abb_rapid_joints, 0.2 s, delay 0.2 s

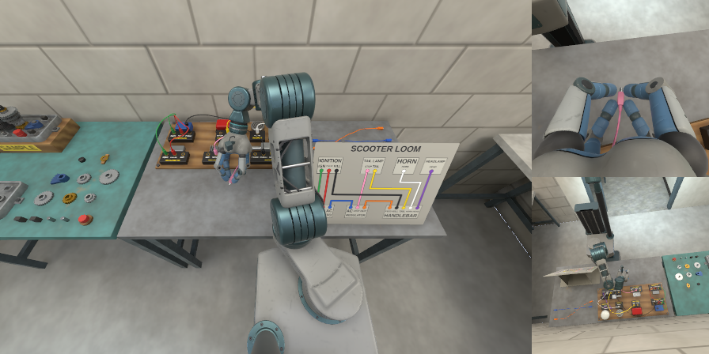R joints -36 22 31 99 -65 70 36, 397 300 955, -55 18 -81, 69 64 -33, 23, tips 0 -21 156, 20 0 156, 0 20 156, -20 0 156. Torso joints 576. Base. Head 2 56. Camera 11 166 1536, 55 2 -83, 3 -100 0
MoveAbsJ [-35.6,21.5,30.6,99.2,-65.3,70.3,35.6], vmax, fine, tool0;
g_MoveTo 22.7;
Set_thumb [0.0,-21.4,156.4];
Set_index [20.3,0.0,155.6];
Set_middle [0.0,20.3,156.0];
Set_ring [-19.8,0.0,156.2];
Set_torso [576.4];
Set_base [0.0,0.0,0.0];
Set_head [1.8,56.3];

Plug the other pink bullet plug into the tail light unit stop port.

MoveAbsJ [-43.1,24.9,12.1,106.8,-40.7,63.3,9.8], vmax, fine, tool0;
g_MoveTo 21.8;
Set_thumb [0.0,-22.2,156.4];
Set_middle [0.0,19.5,156.1];
Set_ring [-18.5,0.0,155.8];
